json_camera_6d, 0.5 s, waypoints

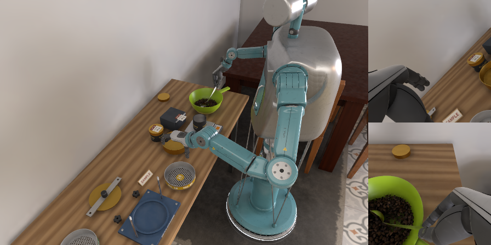R 215 -242 1744, -7 100 2, -57 -5 82, 0, tips 16 40 124, 16 55 126, 6 44 67. L -34 111 1144, -19 63 75, 82 53 -23, 96, tips 15 12 123, 21 -106 124, 4 -106 125. Base. Camera 1076, -6 -76 -65
{"right": {"position": [0.215, -0.242, 1.744], "rotation": [-0.820, -0.045, -0.570, -0.568, -0.052, 0.822], "gripper": 0.000, "thumb": [0.016, 0.040, 0.124], "index": [0.016, 0.055, 0.126], "middle": [0.006, 0.044, 0.067]}, "left": {"position": [-0.034, 0.111, 1.144], "rotation": [0.543, -0.572, 0.614, 0.817, 0.529, -0.230], "gripper": 0.096, "thumb": [0.015, 0.012, 0.123], "index": [0.021, -0.106, 0.124], "middle": [0.004, -0.106, 0.125]}, "base": [0.000, 0.000, 0.000]}

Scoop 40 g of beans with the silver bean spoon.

{"right": {"position": [0.215, -0.242, 1.746], "rotation": [-0.981, -0.050, -0.185, -0.191, 0.254, 0.948], "gripper": 0.000, "thumb": [0.016, 0.044, 0.123], "index": [0.017, 0.049, 0.123], "middle": [0.006, 0.044, 0.067]}, "left": {"position": [-0.034, 0.111, 1.144], "rotation": [0.543, -0.572, 0.614, 0.817, 0.529, -0.230], "gripper": 0.096, "thumb": [0.015, 0.012, 0.123], "index": [0.021, -0.106, 0.124], "middle": [0.004, -0.106, 0.125]}, "base": [0.000, 0.000, 0.000]}
